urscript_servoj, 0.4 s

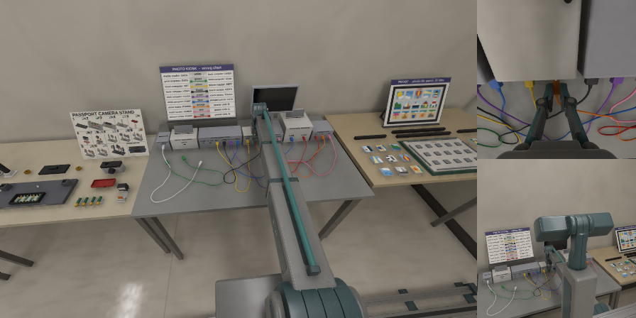R joints 2 88 171 178 0 -86 -1, 864 -24 905, 3 0 -100, -1 -100 0, 11. Torso joints 669. Base. Camera 34 162 1659, 68 -7 -73, -10 -100 0
servoj([0.0288, 1.5378, 0.171, 0.178, -0.0016, -1.5068, -0.0237])
rq_move(226)
set_torso([0.669])
set_base([0.000, 0.000, 0.0000])

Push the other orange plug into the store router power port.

servoj([0.0280, 1.5374, 0.173, 0.180, -0.0014, -1.5062, -0.0227])
rq_move(254)
set_base([0.000, 0.000, 0.0004])
